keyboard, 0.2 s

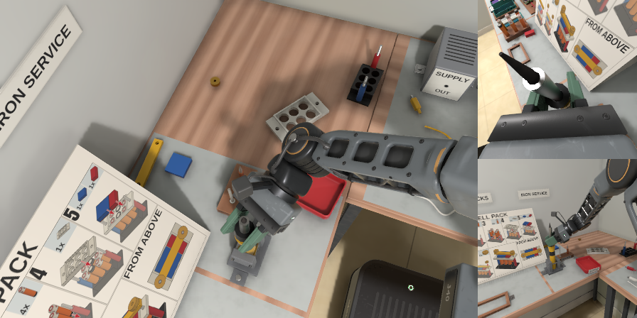R -51 653 155, -64 47 -60, -68 0 73, 33. Camera 828, -7 91 41, 100 8 0

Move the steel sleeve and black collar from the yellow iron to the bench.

> d3 s1 q18 x9
